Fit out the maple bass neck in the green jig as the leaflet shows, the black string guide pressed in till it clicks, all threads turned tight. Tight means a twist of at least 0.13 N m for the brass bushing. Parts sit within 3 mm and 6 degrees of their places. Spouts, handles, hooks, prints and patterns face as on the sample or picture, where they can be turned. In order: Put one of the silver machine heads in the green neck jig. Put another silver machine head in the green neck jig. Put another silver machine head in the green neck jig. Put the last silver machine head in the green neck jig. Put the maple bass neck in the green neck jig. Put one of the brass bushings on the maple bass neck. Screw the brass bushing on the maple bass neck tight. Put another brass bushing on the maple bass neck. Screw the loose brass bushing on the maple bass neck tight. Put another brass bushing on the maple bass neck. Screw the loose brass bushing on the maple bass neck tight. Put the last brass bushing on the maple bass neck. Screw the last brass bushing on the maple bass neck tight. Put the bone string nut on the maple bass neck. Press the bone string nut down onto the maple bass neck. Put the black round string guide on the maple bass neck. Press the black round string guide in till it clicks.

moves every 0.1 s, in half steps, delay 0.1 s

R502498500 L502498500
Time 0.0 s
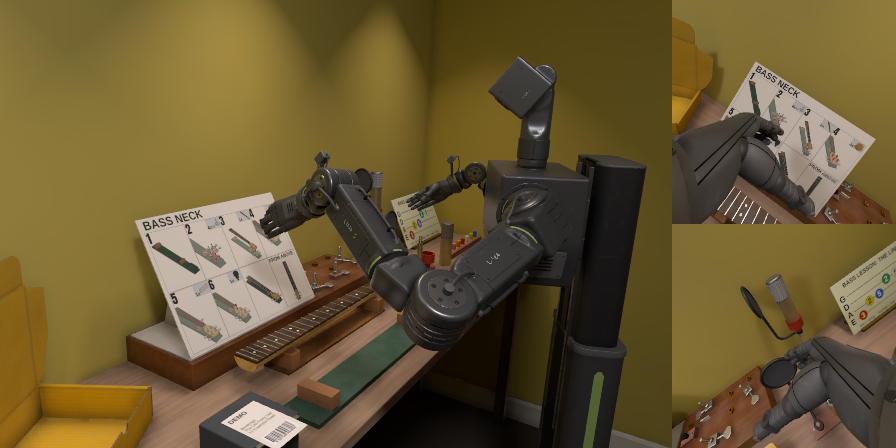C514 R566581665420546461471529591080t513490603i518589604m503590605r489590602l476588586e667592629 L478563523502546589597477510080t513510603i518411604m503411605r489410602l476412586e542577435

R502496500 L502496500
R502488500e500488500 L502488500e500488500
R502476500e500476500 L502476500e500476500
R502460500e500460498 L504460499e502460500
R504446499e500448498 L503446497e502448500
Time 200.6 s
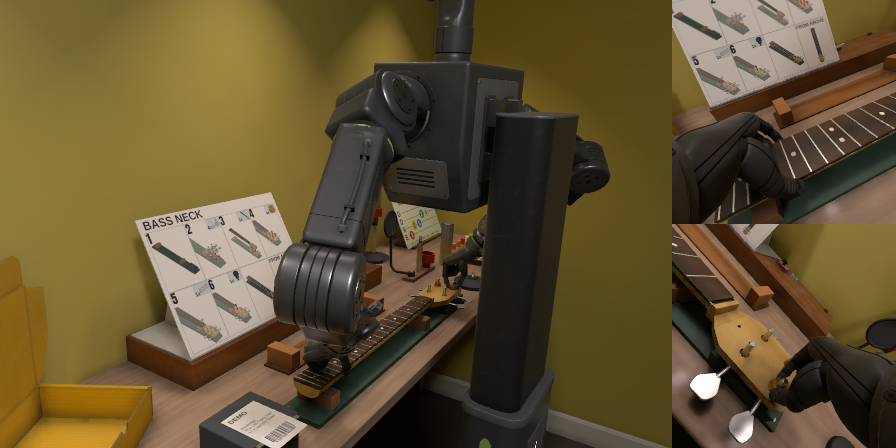C514 R587629606499600499408499540004t513526604i513549605m505537554r492534549l482533544e645537556 L503630487524590537584500446034t512492605i512429605m505462553r492464547l482465543e499554394

R500500498500520498500r499501499l500501499e501508481
R498500500500522498500
R498500500500524500500e499520465
R498500500500524500500
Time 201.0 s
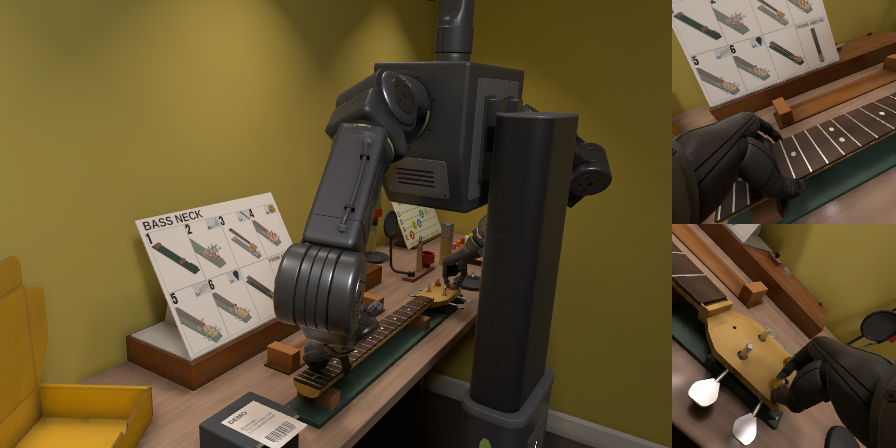C514 R587629606499600499413500549004t511527604i514549605m505538553r491535548l482534543e645538554 L503630487524590537584500446034t512492605i512429605m505462553r492464547l482465543e499554394

R500500500500524500500t508537479r500501499l500501500e490538445
R500500500500524500500
R500500500500526500500
R500500500500526500500
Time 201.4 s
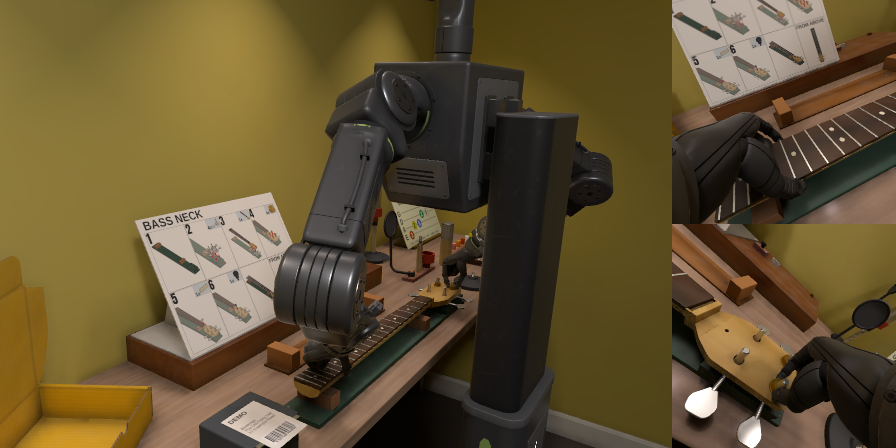C514 R587629606499600499418499558004t509527604i514549605m505538553r491536547l482535543e644543547 L503630487524590537584500446034t513492605i513429605m505462553r492464547l482465543e499554394

R500500500500526498500
R500500500500524498500t512537479
R500500500500524498500
R500500500500524500500
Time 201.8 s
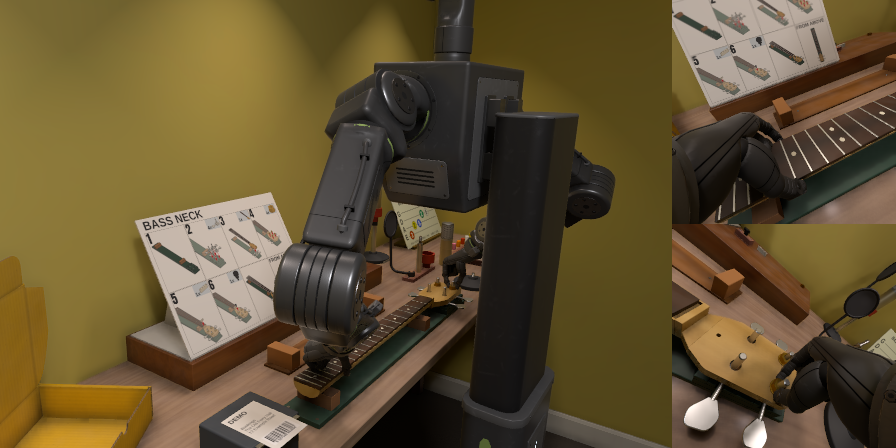C514 R587629606499600499427500568003t508527604i514549605m505538553r491536547l482535543e641548539 L503630487524590537584500446034t513492605i513429605m505462553r492464547l482465543e499554394

R500500502500518500500
Rt514537478
hold
hold
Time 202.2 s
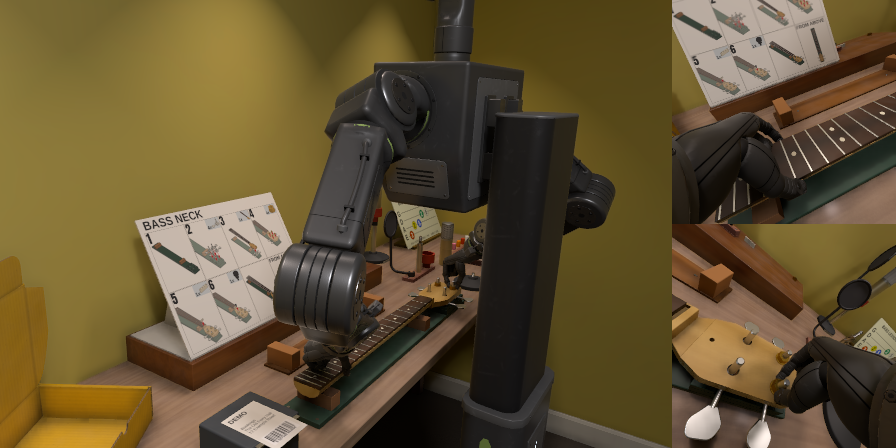C514 R587629606498600499434500575003t506527603i514549605m505538553r491536547l482535543e638553534 L503630487524590537584500446034t513492605i513429605m505462553r492464547l482465543e499554394

Rt516537478
hold
R500500500500502500500
R500500500500508500500
R500500500500514498500t517537477i508465477
R500500500500520498500
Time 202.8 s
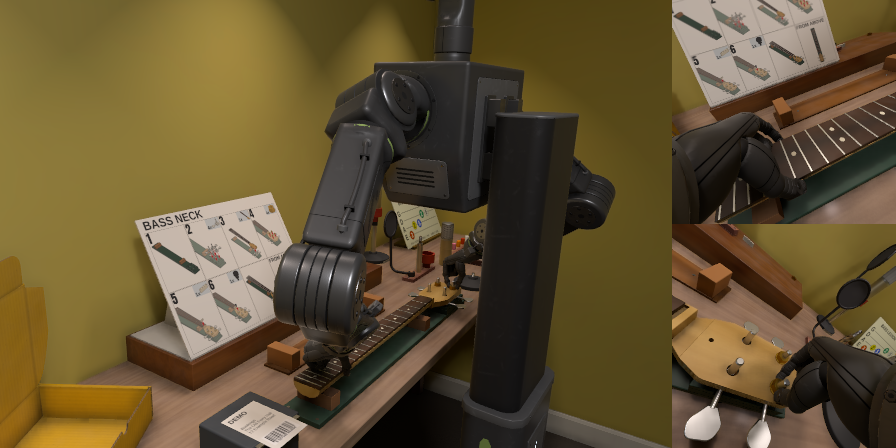C514 R587629606498600499435500576003t507527604i515549605m505538553r491536547l482535543e638553533 L503630487524590537584500446034t513492605i513429605m505462553r492464547l482465543e499554394

R500500500500524498500
R502500500500526500500
R502500500500524500500t518538477
R502500500500518500500
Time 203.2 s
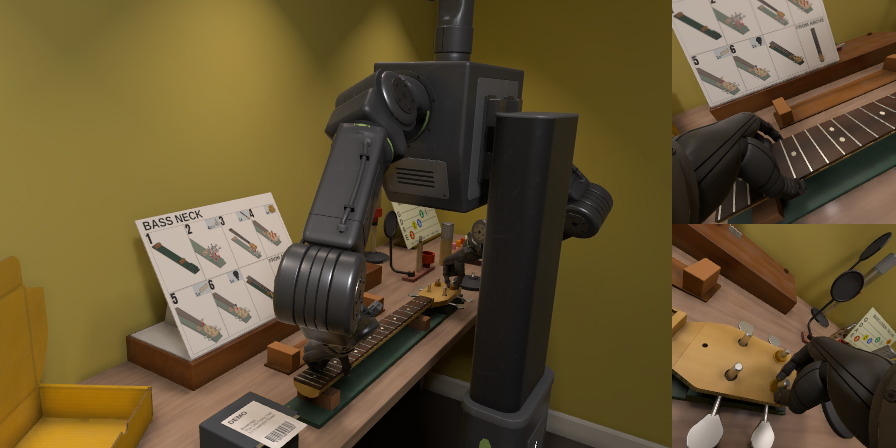C514 R587629606499600499444500583003t507527603i514549605m505538553r491536547l482535543e634557528 L503630487524590537584500446034t513492605i513429605m505462553r492464547l482465543e499554394

hold
Lt500486498i501515499
hold
Rt519538476i508466478
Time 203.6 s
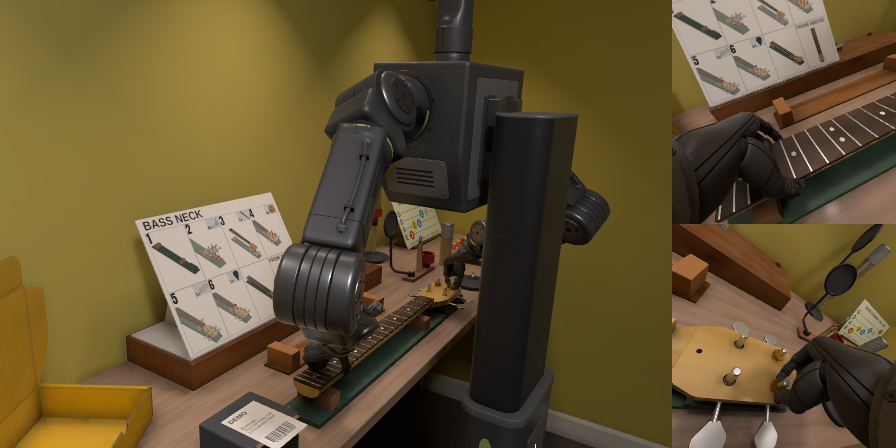C514 R587629606498600499450500587003t507527603i514549605m505538553r491536547l482535543e631560525 L503630487524590537584500446034t513492604i513429605m505462553r492464547l482465543e499554394

hold
Rt515531485i504472485
Rt506511497i501490496
R500498500t500499500i500501500
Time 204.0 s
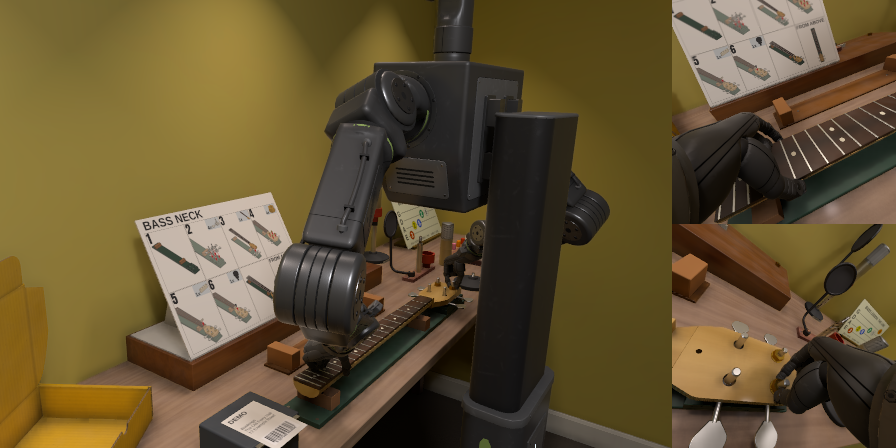C514 R587629606498600499450500587003t507527603i514549605m505538553r491536547l482535543e631560524 L503630487524590537584500446034t512492604i513429605m505462553r492464547l482465543e499554394

Rt500499500i499501500
Rt500498500i499501500
Rt501498500i499502500
Rt502495500i499505500m500500501r500499501l500499501
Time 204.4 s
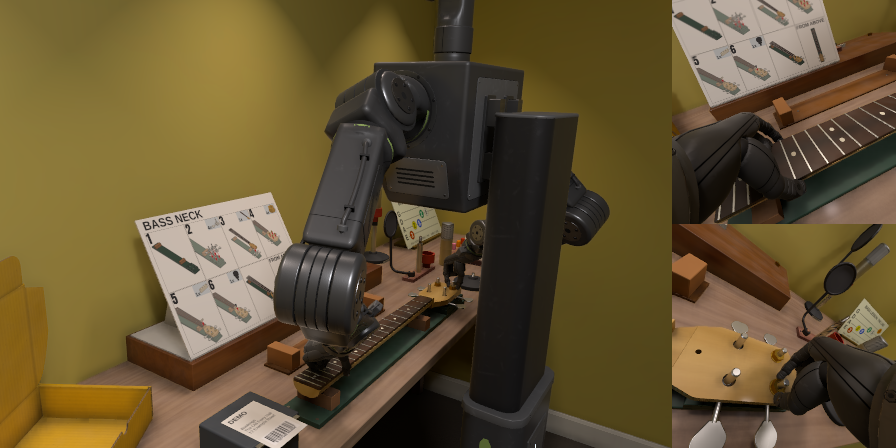C514 R587629606499600499450500587008t506525604i514552606m505538553r491536547l482535543e631560524 L503630487524590537584500446034t512492604i513430605m505462553r492464547l482465543e499554394

Rt504493500i499508499m500499505l500500502
R500500500t505496500i499508499m500500505r500499505l500499503
Rt504498501i499503500m500500505r500499504l501498505
Rm500500505
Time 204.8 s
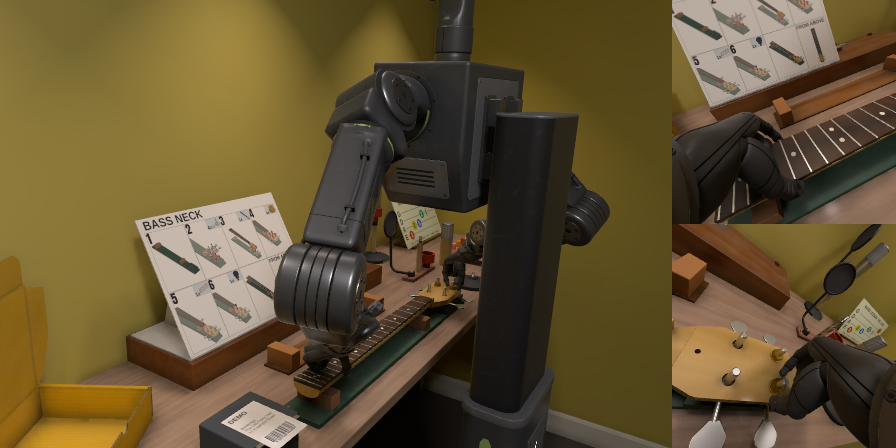C514 R587629606499600499451500587017t510519604i513560605m505537557r491535550l481535545e631560524 L503630487524590537584500446034t512492604i512430605m505462553r492464547l482465543e499554394

Rr500498503l500500502
R500498500t501501500m500500502r500499503l500500501
R500496500m500500501r500500502l500500501
R500494500m500500501l501499502
R500494500r500501501
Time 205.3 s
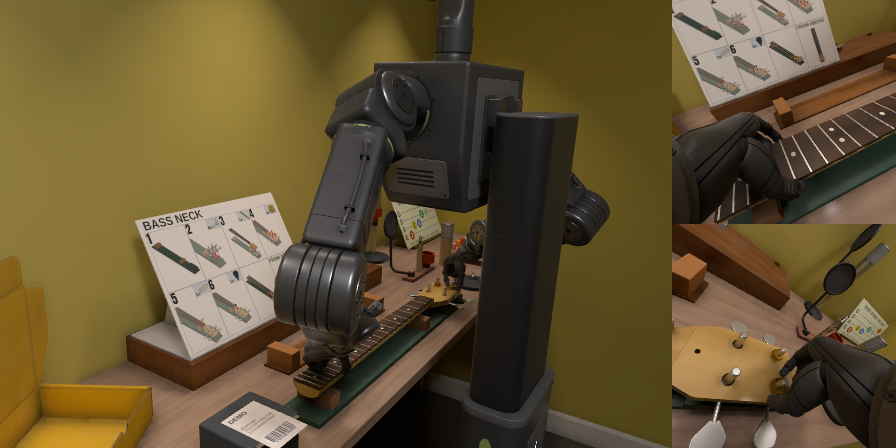C514 R587629606499600499451500587016t512519604i513559605m506537561r492533554l482533549e631560524 L503630487524590537584500446034t512492604i512430605m505462553r492464547l482465543e499554394

hold
Rr500500501
hold
hold
R496482501
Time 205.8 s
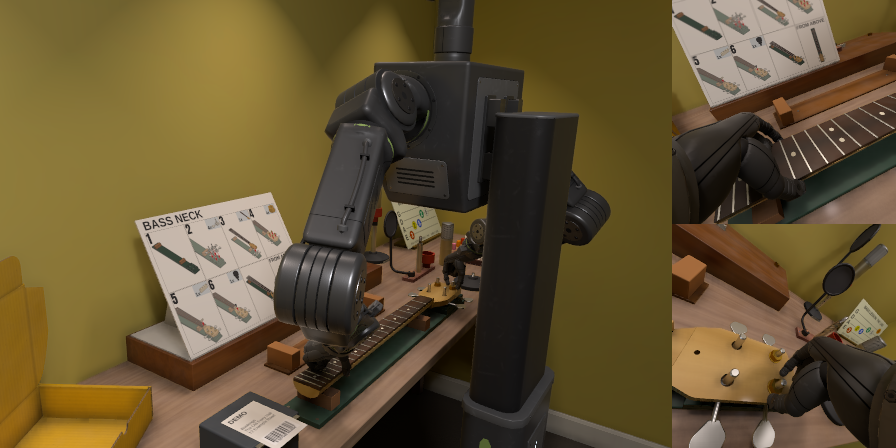C514 R587628606499600499451500587016t512519604i513559605m506537562r492534555l482533550e631560524 L503630487524590537584500446034t512492604i512430605m505462553r492464547l482465543e499554394

R490462501500496500500t500499500i500501500
R463446501500486500500
R435440502500476500500
R400450505500464500500
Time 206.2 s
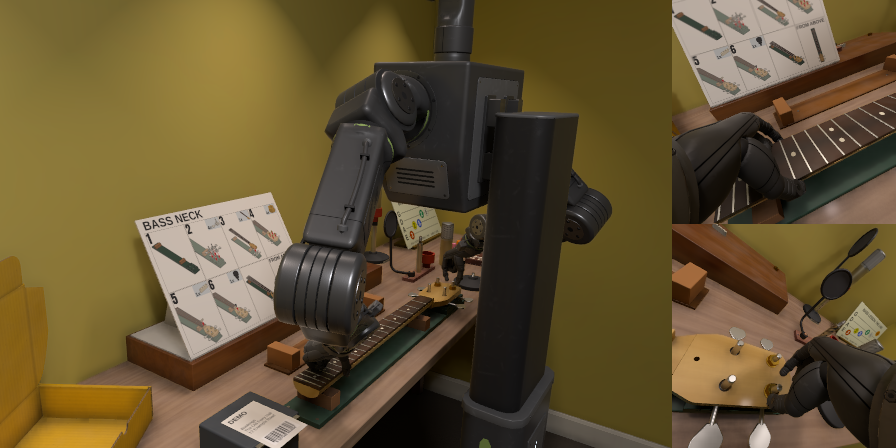C514 R585624606499600499449500586017t512519604i513560605m506537562r492533555l482532550e632559524 L503630487524590537584500446034t512492604i512430605m505462553r492464547l482465543e499554394

R377462505500454500500
R365474504500448500500
R361478505500446500500
R359482505500446500500
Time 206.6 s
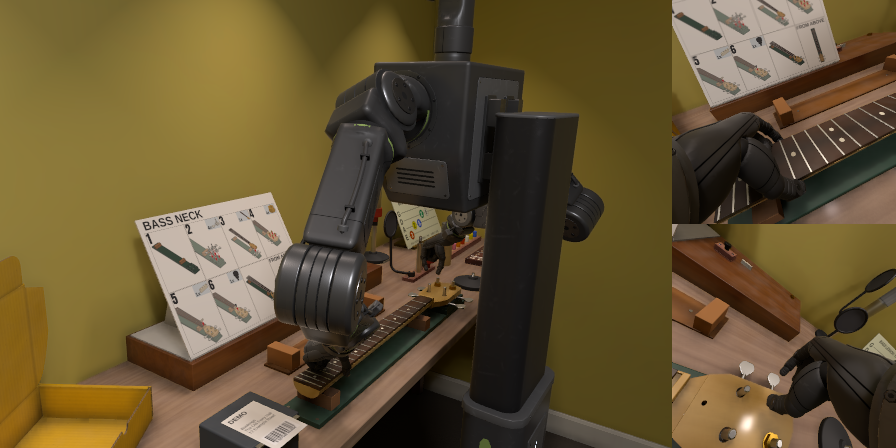C514 R572618606499600499435500576017t512519604i513560605m506537562r492533555l482532550e632560534 L503630487524590537584500446034t512492604i512430605m505462553r492464547l482465543e499554394

R359484505500446500500
R358486503500446500500
R358488503500446500500e430522613
R358490503500444500500e419520610
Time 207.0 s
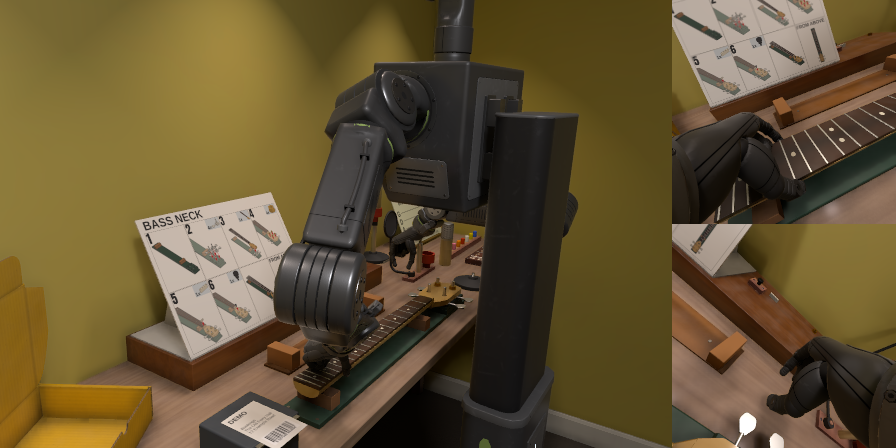C514 R547615607500600499414501552017t512519604i513560605m506537562r492533555l482532550e626564551 L503630487524590537584500446034t512492604i512430605m505462553r492464547l482465543e499554394

R356494504500444502500 Lt502486499i501514499
R356496504500444502500
R356498504500446502500
R358500503500446502500
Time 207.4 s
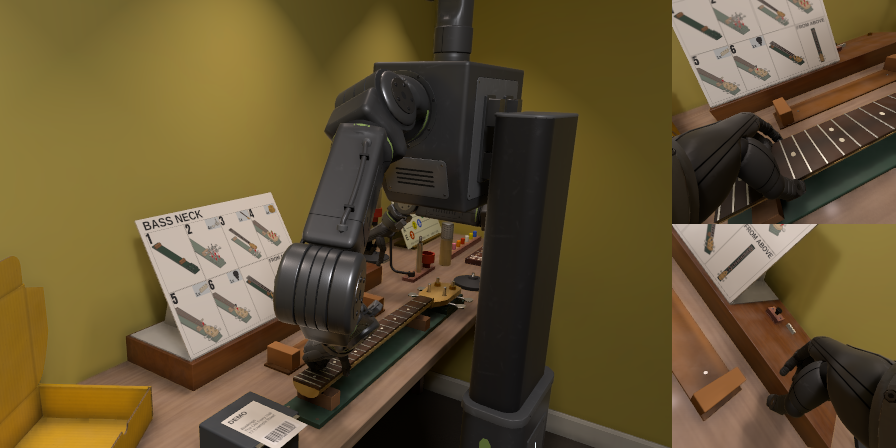C514 R529614608501600499404501528017t512519604i513560605m506537562r492533555l482532550e613567568 L503630487524590537584500446034t512492604i512429605m505462553r492464547l482465543e499554394

R358502503500446502500
R356504504500446502500
R356506504500446502500
R356508504502446501500
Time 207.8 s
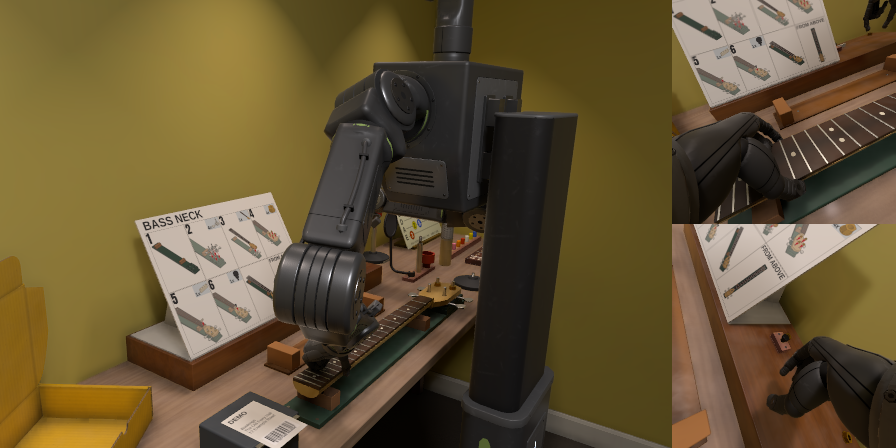C514 R504615609501600499400501497017t512519604i513560605m506537562r492533555l482532550e593568579 L503630487524590537584500446034t512492604i512429605m505462553r492464547l482465543e499554394

R358508502502446501500
R360510503502446501500
R366508501500448502500
R388506500500456502500
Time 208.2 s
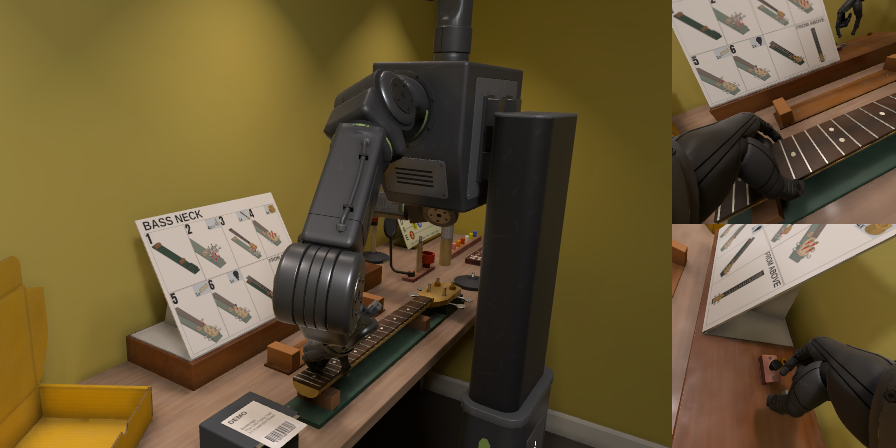C514 R485617609501600499404501472017t512519604i513560605m506537562r492533555l482532550e568566585 L502630487524590537584500446034t512492604i512429605m505462553r492464547l482465543e499554394

R415502499502468501500
R448500499502480501500
hold
hold
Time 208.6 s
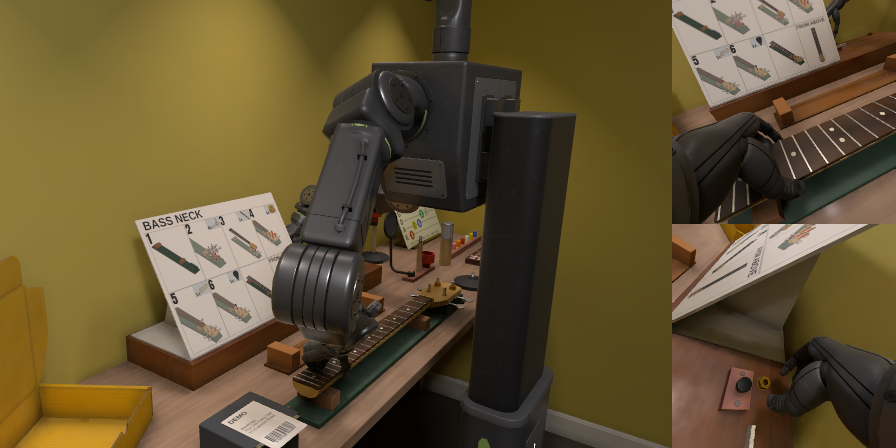C514 R468618610501600499413500452017t512519604i513560605m506537562r492533555l482532550e547557585 L502630487524590537584500446034t512493604i512430605m505462553r492464547l482465543e499554394

hold
hold
hold
hold
hold
